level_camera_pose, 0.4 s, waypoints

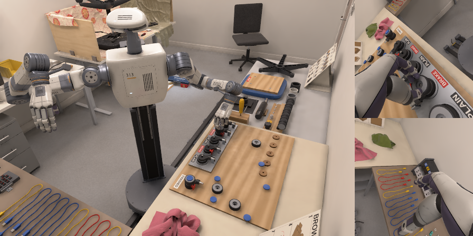R -504 543 788, 0 100 0, 25 0 -97, 96, tips 15 -12 123, 21 106 124, 4 106 125, -13 107 122, -28 104 102. L 195 872 1137, 1 100 0, 63 0 77, 20, tips 15 -29 124, 24 -65 126, 6 -64 125, -10 -40 66, -21 -39 59. Base. Camera 959, -3 58 81, 100 5 0
R374636447500600500525500403096t500500500i500500500m500500500r500500500l500500500 L549718534501600500563500577020t500500500i500500500m500500500r500500500l500500500 B500500500

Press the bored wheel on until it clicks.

L549723535500600500563500577021t500501500
